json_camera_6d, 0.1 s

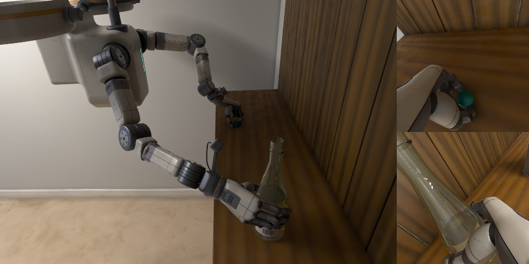R 194 172 646, 89 16 42, 31 45 -83, 74, tips 17 -1 124, 19 86 126, 4 88 126, -13 90 123, -28 87 110. L 178 -41 1211, 24 95 21, -85 31 -43, 20, tips 17 -23 124, 16 -70 125, 7 -45 63, -10 -43 56, -22 -42 51. Camera 599, -7 -86 -50
{"right": {"position": [0.194, 0.172, 0.646], "rotation": [0.323, -0.877, -0.357, 0.313, 0.455, -0.834], "gripper": 0.074, "thumb": [0.017, -0.001, 0.124], "index": [0.019, 0.086, 0.126], "middle": [0.004, 0.088, 0.126], "ring": [-0.013, 0.090, 0.123], "little": [-0.028, 0.087, 0.110]}, "left": {"position": [0.178, -0.041, 1.211], "rotation": [0.471, 0.073, -0.879, -0.848, 0.311, -0.429], "gripper": 0.020, "thumb": [0.017, -0.023, 0.124], "index": [0.016, -0.070, 0.125], "middle": [0.007, -0.045, 0.063], "ring": [-0.010, -0.043, 0.056], "little": [-0.022, -0.042, 0.051]}}

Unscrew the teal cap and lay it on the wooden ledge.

{"right": {"position": [0.194, 0.174, 0.645], "rotation": [0.323, -0.876, -0.359, 0.314, 0.457, -0.832], "gripper": 0.096, "thumb": [0.015, -0.015, 0.122], "index": [0.020, 0.105, 0.124], "middle": [0.004, 0.107, 0.125], "ring": [-0.013, 0.104, 0.122], "little": [-0.028, 0.103, 0.103]}, "left": {"position": [0.177, -0.040, 1.212], "rotation": [0.473, 0.076, -0.878, -0.848, 0.309, -0.430], "gripper": 0.044, "thumb": [0.015, -0.005, 0.124], "index": [0.015, -0.088, 0.125], "middle": [0.007, -0.044, 0.068], "ring": [-0.010, -0.040, 0.061], "little": [-0.022, -0.040, 0.054]}}
